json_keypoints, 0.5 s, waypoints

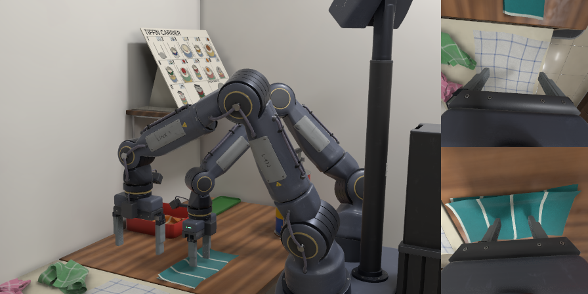R 434 51 25, 0 0 -100, -1 -100 0, 60. L 450 311 147, 0 0 -100, -100 1 0, 108. Base. Camera -327 1354 625, 46 -87 -18, -88 -47 1
{"right": {"points": [434.1, 50.8, 144.7, 434.5, 90.8, 24.7, 433.3, 10.9, 24.7]}, "left": {"points": [449.9, 310.5, 266.5, 385.5, 311.5, 146.7, 513.8, 309.7, 146.4]}, "base": [0.0, 0.0, 0.000]}

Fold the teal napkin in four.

{"right": {"points": [434.2, 51.1, 134.0, 434.6, 91.2, 14.0, 433.5, 11.2, 14.0]}, "left": {"points": [449.9, 310.6, 266.5, 385.5, 311.5, 146.7, 513.7, 309.7, 146.4]}}
